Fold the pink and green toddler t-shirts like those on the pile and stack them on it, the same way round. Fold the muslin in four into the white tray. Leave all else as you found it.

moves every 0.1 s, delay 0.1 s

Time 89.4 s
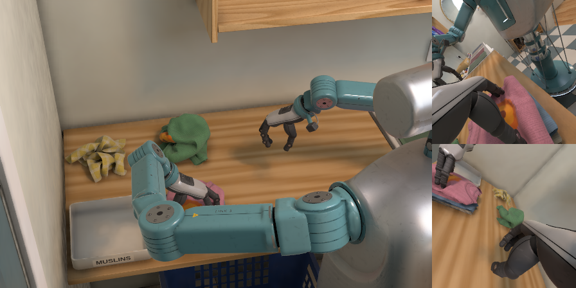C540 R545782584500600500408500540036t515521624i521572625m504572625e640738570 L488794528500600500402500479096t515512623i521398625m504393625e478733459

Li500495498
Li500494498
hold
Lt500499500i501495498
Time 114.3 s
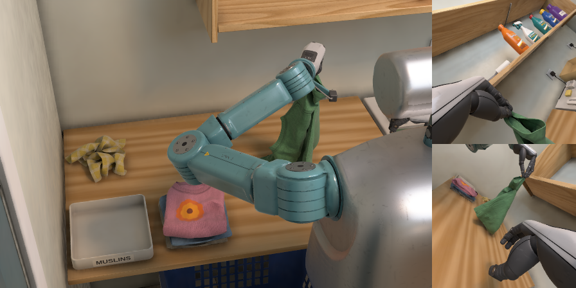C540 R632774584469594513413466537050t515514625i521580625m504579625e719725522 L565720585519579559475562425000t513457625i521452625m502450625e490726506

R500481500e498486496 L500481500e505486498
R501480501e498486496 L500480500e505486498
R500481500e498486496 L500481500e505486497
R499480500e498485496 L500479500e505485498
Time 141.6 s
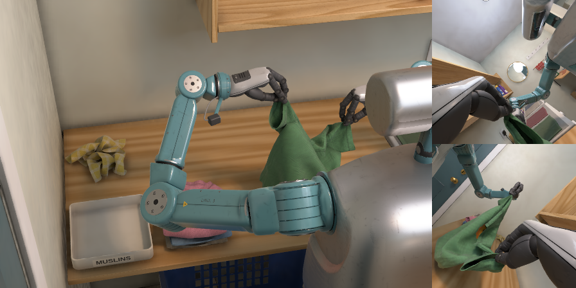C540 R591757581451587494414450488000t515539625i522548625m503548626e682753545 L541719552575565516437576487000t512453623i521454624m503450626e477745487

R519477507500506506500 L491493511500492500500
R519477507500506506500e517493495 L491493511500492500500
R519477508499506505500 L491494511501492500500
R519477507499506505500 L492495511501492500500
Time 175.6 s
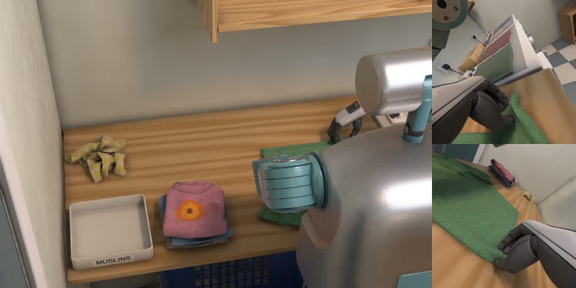C540 R600807619499600500401499483017t515531625i521563625m504562625e658751566 L628807561500600500422500437019t514471624i521436625m504438625e537763533

R499504499t500506500i500494500m500495500 L497503499t501496500i500505500m500504500
R499504499t500506500i500494500m500495500 L497503499t500496500i500505500m500505500
R499504499t500506499i500494499m500495500 L497503498t500496500i500505500m500505500
R499504500t500508499i500493499m500495500 Lt500496500i500505500m500505500
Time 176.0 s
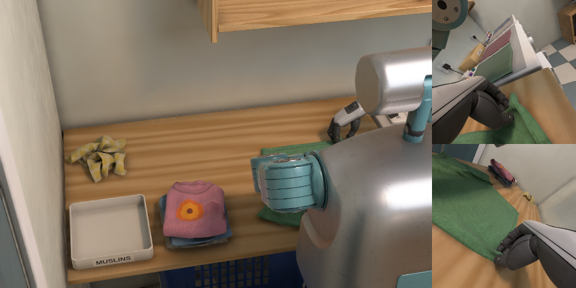C540 R599807619499600500401499483006t515535625i521557626m504557625e657751566 L627807561500600500422500437010t515467624i521442625m504444625e536762534

R499504500t500508499m500495500 L497503499t500496500i500506500m500505500
Rt500503499i500494499m500495500 Lt501496500i500506500m500505500
Ri500499500m500494500 Lt501495500i500507499m500505500
Rt501512496i499494497m500497498 Lt500494500i500507498m500505499
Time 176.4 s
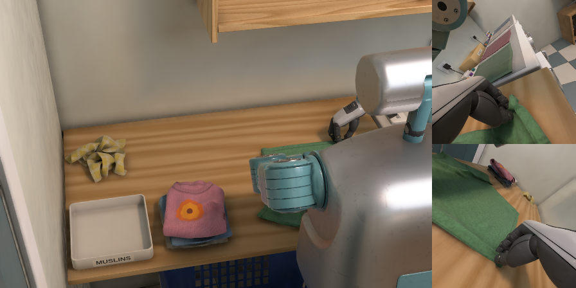C540 R598807619500600500401500483000t515537626i521553626m504552626e656751566 L627807560500600501422501437002t515464625i521446626m504449626e535762533

Rt503526491i498486494m501494496 Lt501493498i499507498
Rt504537484i498479490m501491494 Lt502479492i498516493m501509495
Rt505538481i498476488m501489493 Lt504467485i497523489m502513493
L498504500t506463482i498525487m502514492
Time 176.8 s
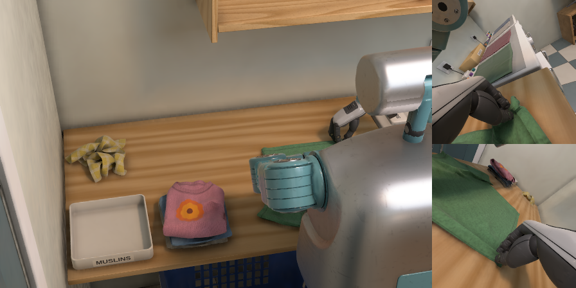C540 R598807619500600500401500483000t514538625i520553626m504551625e656751566 L627807560500600501422501437000t514464625i520450625m503451626e535762533

Rm502489494
R500501499500500499500m503491495 L497498499500501499500m503512493
R500496499500500498500 L495491498501502498500
R499491499500500497500 L492481498503504495500
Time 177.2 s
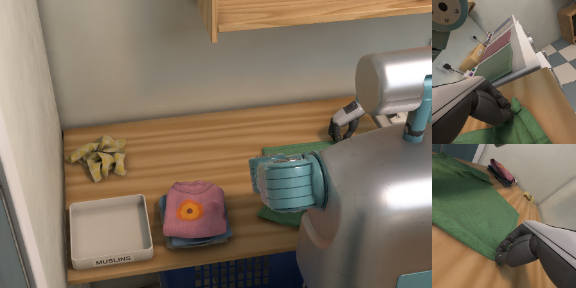C540 R598807619500600500402500483000t515540625i522552626m502548624e657751566 L626807560501600501422501437000t515464625i522451625m503452625e534762533

R497487499501500496500 L488475497505506493500
R496488499501500495500m501490495 L484476496505507492500
R495491499501499494500 L482481496505509492500
R495494499501499493500 L481485496505510492500
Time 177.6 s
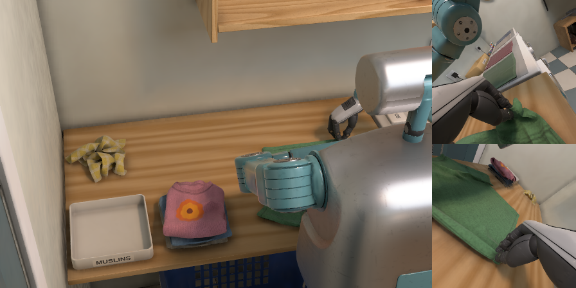C540 R598803618506600501402506483000t516540625i522552626m505549625e657749567 L622798559510599506418512444000t515463625i522451625m503453625e525761533

R495495499501499493500 L480488496505510492500
R494496499501499493500 L480491496504509492500
R493498499501499493500 L479494496503509491500e466490491
R492499498501499493500 L479495496503510491500
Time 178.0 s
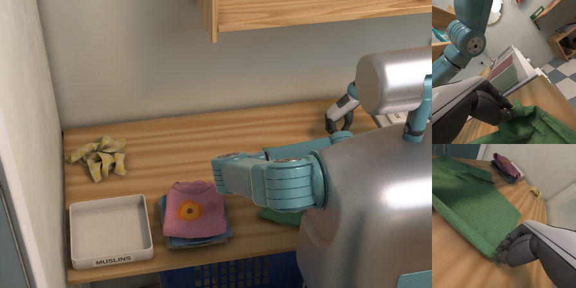C540 R596800618516599503403516481000t516540625i522552626m508550625e653746568 L614792557523597511413526457000t515463625i522451625m503453625e510759529

R492499498501499493500 L480496496503510491500
R493499499501499495500 L484498497503508493500
R495499499501499496500 L488499498502505495500
L493500499501503497500
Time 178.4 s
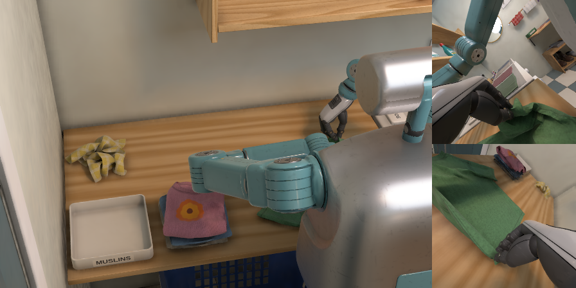C540 R593800617525597505405525480000t516540625i522552626m508550625e648744569 L606790556536592512412538471000t515463625i522450625m503453625e498754525

hold
R500501500
hold
hold
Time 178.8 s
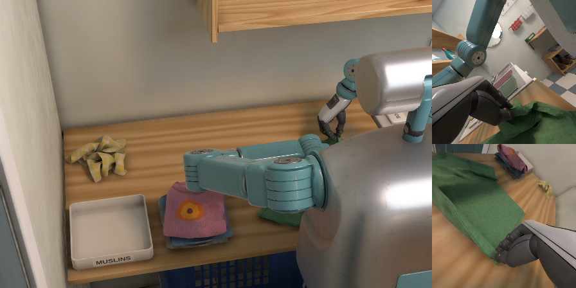C540 R592800617527596506406527480000t516540625i522552626m508550625e647743569 L604790555539591512413541474000t515463625i522450625m503453625e495752524

hold
hold
R501500499 L501500499
hold
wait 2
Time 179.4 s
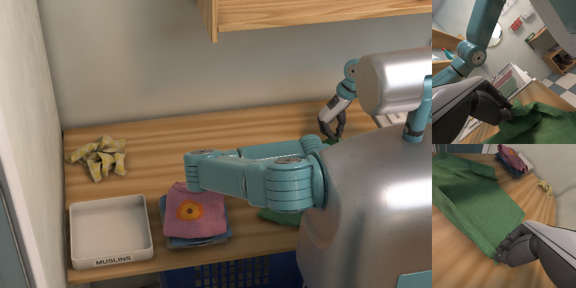C540 R593800617527596506406527480000t516540625i522552626m508550625e647744569 L605790555539591512413541474000t515463625i522450625m503453625e495752524

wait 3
R498501500500500499500 L496501499500502499500
R497501500501500497500 L491501498500504497500
R495501499501500496500 L486503497501506494500
R495501499501500495500 L484504497501507493500e487462509
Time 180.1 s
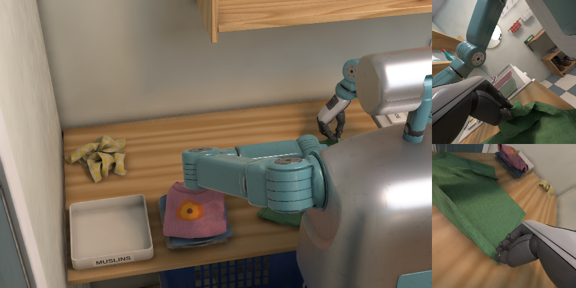C540 R592800617528596506406529480000t516540625i522552626m508550625e646743569 L603790555541591511413542476000t515463625i522450625m503453625e493750524

R495501499501500495500 L487504498501506493500e498441523
R496501500501500496500 L487504500501504495500e509434529
R497502500501500497500 L485506500501504496500e514447523
R495502499501500497500 L483507497500506495500
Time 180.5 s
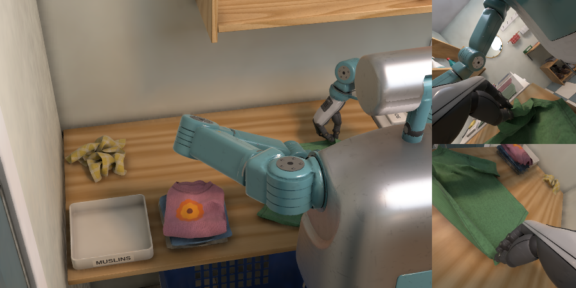C540 R590800617535593507409536480000t517540625i522552626m508550625e641741568 L597792554550586510416551484000t515463625i522450625m503453625e492729532

R494504498501500495500 L481510497500507494500
R493505499501500494500 L479513496500508493500e502499501
R494506499501500495500 L478517495500508493500e496513496
R494505499501500496500 L480519495500507494500e495518495
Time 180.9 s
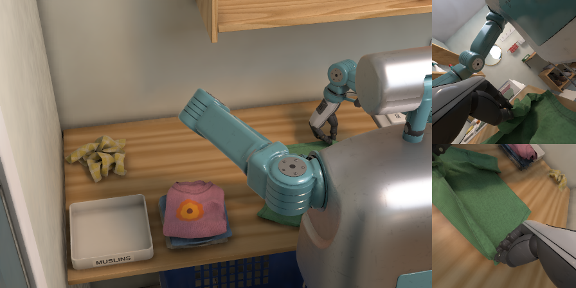C540 R588802616541591508411542481000t517540625i522552626m508550625e635740567 L590795553558581505419559493000t515463625i522450625m503453625e495720536

R496504499501500496500e488493498 L485516496500506496500e497517495
R498502499501500497500e492493499 L491510498500504498500e497511497
Re497497500 L496504500
R500501500
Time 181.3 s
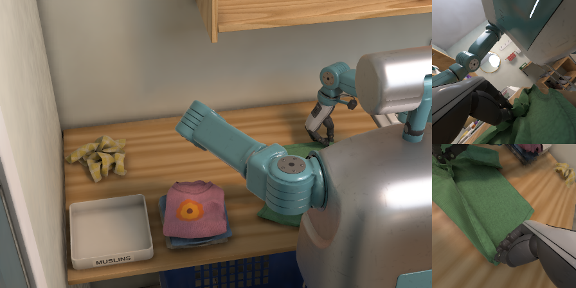C540 R587803616546588510414547482000t517540625i522552626m508550625e630737566 L583802551564577500423564500000t515463625i522450625m503453625e493726533

hold
R499500500
hold
hold
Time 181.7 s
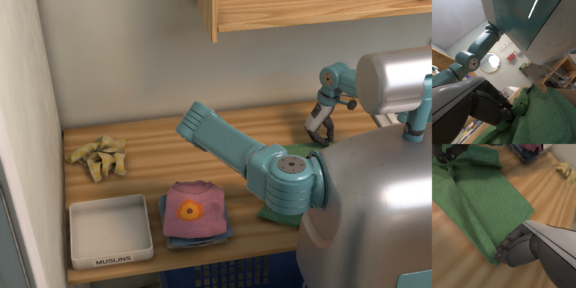C540 R586803616546588510414547482000t517540625i522552626m508550625e630737566 L583802551564577500423564500000t515463625i522450625m503453625e493727534

hold
Le497504497
Le491512491
L500501499e487517486
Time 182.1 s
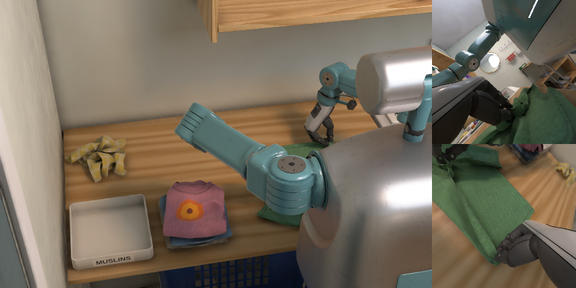C540 R586803616546588510414547482000t517540625i522552626m508550625e630737566 L583802551564577500423564500000t515463625i522450625m503453625e493727533

Le486521483
L500500500e488521482
Le490520483
L500500500500500499500e492519484
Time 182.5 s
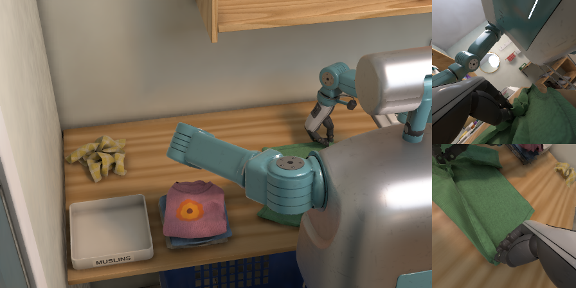C540 R586803616546588510414547482000t517540625i522552626m508550625e630738566 L583802551564577500423564500000t515463625i522450625m503453625e488735526

Le494519484
Le495519484
Le496519484
Le497519484
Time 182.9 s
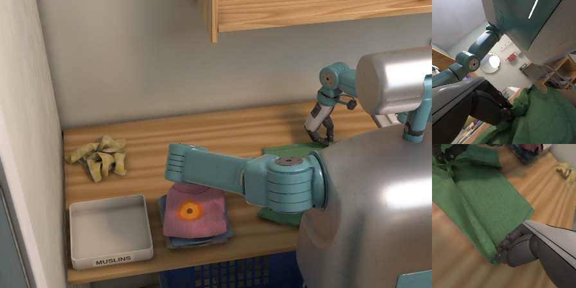C540 R586803616546588510414547482000t517540625i522552626m508550625e630738566 L583802551564577500423564500000t515463625i522450625m503453625e485743520

Le498519483
Le500520483
Le502521483
Le503521483
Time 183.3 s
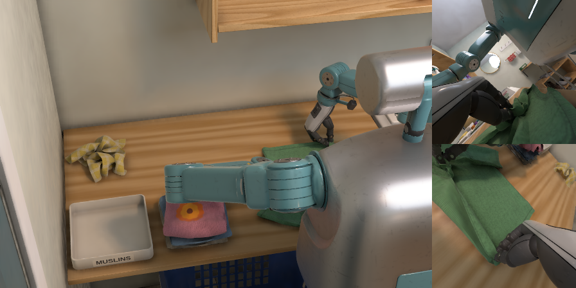C540 R586803616546588510414547482000t517540625i522552626m508550625e630738566 L583802551564576500424564500000t515463625i522450625m503453625e485752513

Le505522482
Le507522482
Le509523482
Le511524482
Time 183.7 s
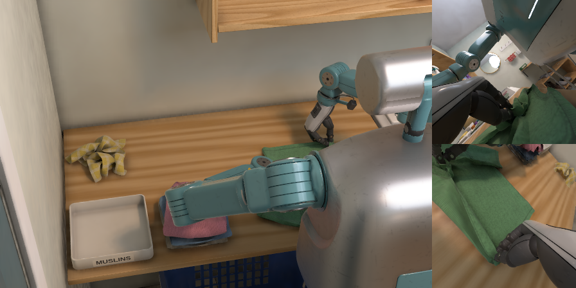C540 R586803616546588510414547482000t517540625i522552626m508550625e630738566 L583802551564576500424564500000t515463625i522451625m503453625e487761506

Le514524481
Le517524481
R499500500499500502500t503533484i497479490m497491495 L499500500500499503500t504467484i496521489m502509494e514518485
R496501499498500507500t501517492i498493496m497500497 L498501500500498507500t502482492i498507496m501498498
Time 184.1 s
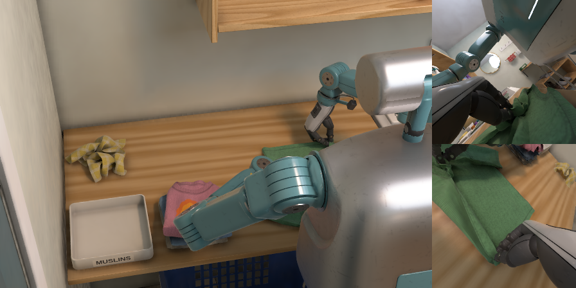C540 R586803616546588510413547482000t517540625i522552626m508550625e630738566 L583802551564577500423564500000t515463625i522450625m503453625e493771498

R494501499498500510500t499495498i499511500m499512500e515503504 L498501500501498510500t500502499i499489501m500489499
R494501499498500512500t499486500i500514500m499517501e517504504 L497501499500498512500t500512500i499484501m501485501
R494500499498500512500t499482500i500514499m499517501e515506502 L496500498500498512500t500515500i499481500m501484500
R494501498498500512500t500488501i500508499m499509500e513509502 L495500498500498512500i500490499m501488501
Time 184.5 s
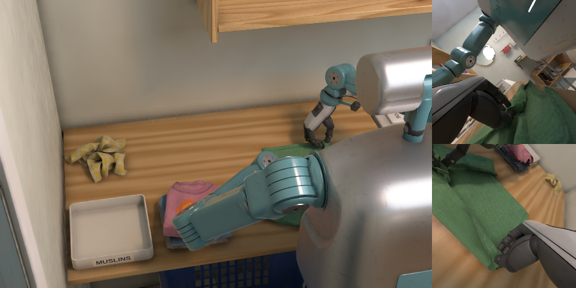C540 R583804615532594507408533481016t515533624i521564626m505563625e635739568 L582803551552586501414552497014t515468624i521438626m504440625e492770497

R494501498497500511500t500496500i500502500m499502500 L495500499499498511500t500504500i500497499m500494500
R495501499497500511500m500499500 L494500500499497511500
R495501498498500512500t500501500 L493501499500497512500t500499501i500501500
R495501498498500512500 L492501498500498512500
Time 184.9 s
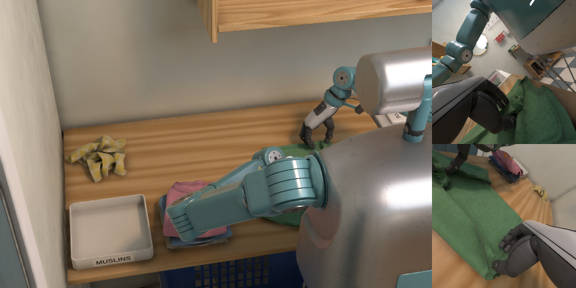C540 R580804614516599503404516479028t515525624i521568625m504568625e639742568 L579803550536593502407536493029t515475624i521431625m504432625e488766500

R494500498498501510500 L492500498499498510500
R492500498498501507500 L492500498499498507500
R489499497499501506500 L490500498499498506500
R486499495499502508500 L484499498499497508500
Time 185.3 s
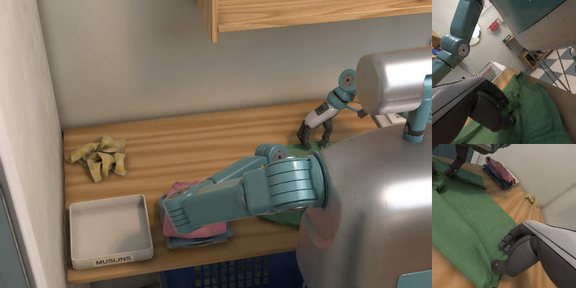C540 R577804613503600500402503480027t515526624i521568625m504568625e642745567 L575804549523597502403524490027t515474625i521432625m504432625e486763502

R488494492499504509500 L480495500499496509500
R496484488499504505500 L480489502499495509500
R503477483499505501500 L481482506498494509500
R506474478500505499500 L482474511498493509500
